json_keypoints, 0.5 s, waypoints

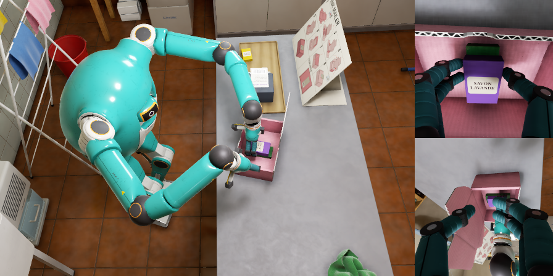R 585 -187 221, 24 41 -88, -97 13 -20, 25, tips 0 -22 146, 12 21 146, -12 21 147. L 572 11 41, 6 0 -100, 0 100 0, 55, tips 0 35 145, 12 -38 146, -12 -37 147. Base. Camera 706 -810 1386, -21 51 -84, 96 27 -7
{"right": {"points": [556.0, -236.9, 326.8, 606.7, -190.5, 225.9, 563.0, -184.4, 216.8], "thumb": [0.0, -21.6, 145.6], "index": [11.5, 20.6, 146.4], "middle": [-11.5, 20.6, 146.9]}, "left": {"points": [564.6, 11.1, 161.0, 571.7, 49.0, 41.3, 571.6, -26.3, 41.2], "thumb": [0.0, 35.4, 145.3], "index": [11.5, -37.7, 146.0], "middle": [-11.5, -36.5, 146.8]}, "base": [0.0, 0.0, 0.000]}

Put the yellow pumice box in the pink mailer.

{"right": {"points": [555.9, -236.8, 326.7, 606.7, -190.4, 225.8, 562.9, -184.3, 216.7], "thumb": [0.0, -21.7, 145.7], "index": [11.5, 20.1, 147.1], "middle": [-11.5, 20.5, 147.0]}, "left": {"points": [564.6, 11.2, 161.0, 571.7, 65.2, 41.3, 571.5, -42.3, 41.1], "thumb": [0.0, 52.5, 145.3], "index": [11.5, -51.9, 147.2], "middle": [-11.5, -51.6, 146.8]}, "base": [0.0, -0.2, 0.000]}
